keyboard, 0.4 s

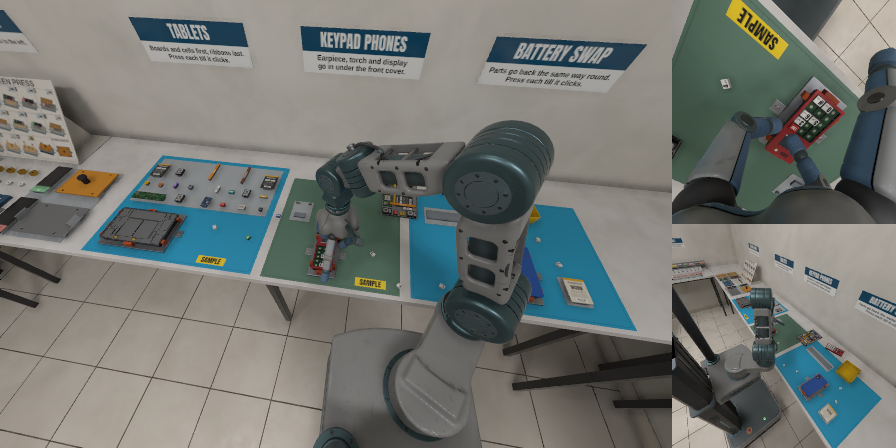R 3 620 389, 0 100 0, -96 0 26, 14, tips 0 -17 157, 124 0 138, 0 16 157, -124 0 138. Base. Camera 692, 0 81 59, 100 0 0

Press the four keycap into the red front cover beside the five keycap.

> d61 r2 w1 e17
